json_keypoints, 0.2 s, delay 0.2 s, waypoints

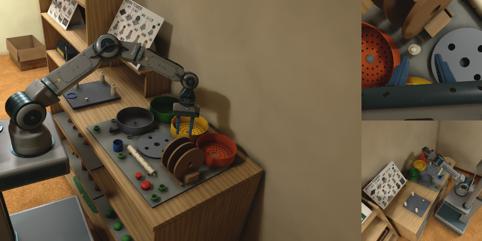R 645 -182 122, -17 -32 -93, -88 47 0, 44. Camera 21 -1099 942, 45 69 -57, 87 -48 11
{"arm": {"points": [665.4, -144.5, 233.7, 673.4, -197.5, 121.7, 616.9, -167.5, 121.7]}}

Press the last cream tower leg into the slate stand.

{"arm": {"points": [675.7, -172.3, 230.7, 676.7, -227.3, 119.4, 624.1, -191.1, 119.4]}}
